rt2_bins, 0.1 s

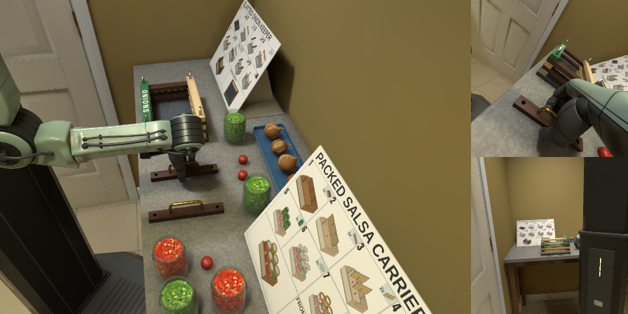R 267 266 19, 0 -1 -100, -59 80 0, 35, tips 19 29 149, 30 83 150, 8 83 150, -13 48 80. Base. Camera 674 -303 711, -28 68 -68, 91 40 2

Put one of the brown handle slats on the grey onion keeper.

0 128 128 128 128 128 128 200 128 130 128 128 127 128 128 127 128 128 128 128 128 128 128
